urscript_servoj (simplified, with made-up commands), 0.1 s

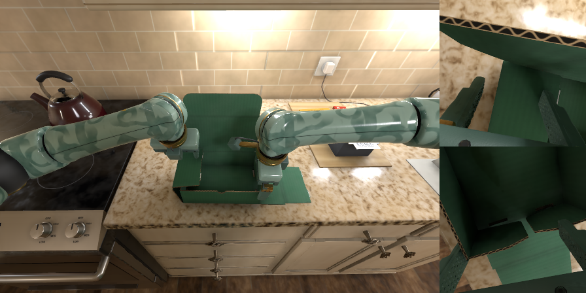R joints 95 32 -104 112 101 -90 23, 436 -116 71, 16 0 -99, 98 -6 16, 103. L joints 75 31 -77 108 90 -111 108, 498 107 101, 37 -1 -93, -1 -100 0, 65. Torso joints 387. Base. Head 0 46. Camera 127 0 512, 70 0 -72, 0 -100 0
right: servoj([1.6511, 0.5667, -1.8231, 1.9578, 1.7660, -1.5696, 0.3936])
right: rq_move(16)
left: servoj([1.3015, 0.5370, -1.3355, 1.8869, 1.5653, -1.9395, 1.8845])
left: rq_move(105)
set_torso([0.387])
set_base([0.000, 0.000, 0.0000])
set_head([0.0008, 0.7987])

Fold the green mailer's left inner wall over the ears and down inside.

right: servoj([1.6313, 0.5596, -1.8240, 1.9179, 1.7910, -1.5620, 0.3494])
right: rq_move(18)
left: servoj([1.2146, 0.6053, -1.2464, 1.9082, 1.5022, -1.7624, 1.7699])
left: rq_move(106)
set_base([0.000, 0.000, -0.0003])
